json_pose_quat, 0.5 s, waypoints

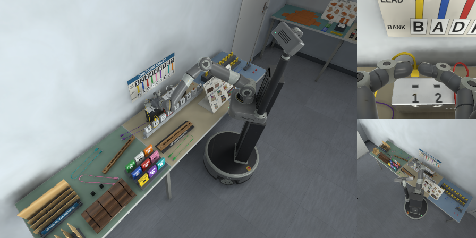R 831 146 207, 79 -44 -42, -50 -87 -3, 8, tips 0 -18 158, 30 125 157, 0 13 161, -30 116 164. Base. Camera 295 1301 1442, 15 -63 -76, -97 -23 0
{"arm": {"position": [0.831, 0.146, 0.207], "rotation": [0.127, 0.812, -0.226, 0.522], "gripper": 0.008, "thumb": [0.000, -0.018, 0.158], "index": [0.030, 0.125, 0.157], "middle": [0.000, 0.013, 0.161], "ring": [-0.030, 0.116, 0.164]}, "base": [0.000, 0.000, 0.000]}

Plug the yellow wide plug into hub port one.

{"arm": {"position": [0.829, 0.147, 0.168], "rotation": [0.140, 0.805, -0.231, 0.528], "gripper": 0.000, "thumb": [0.000, -0.011, 0.154], "middle": [0.000, 0.000, 0.154]}}
